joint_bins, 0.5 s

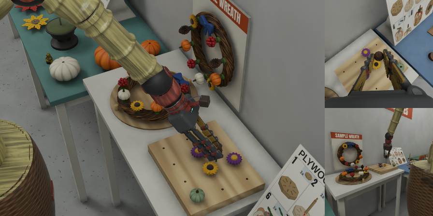R joints -1 10 44 93 90 -15 112, 684 -65 125, 52 -26 -81, -44 -90 1, 30. Torso joints 261. Base. Camera 399 -929 1151, 12 71 -69, 98 -19 -3

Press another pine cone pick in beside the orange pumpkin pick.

89 112 142 133 120 126 139 0 128 128 128 128
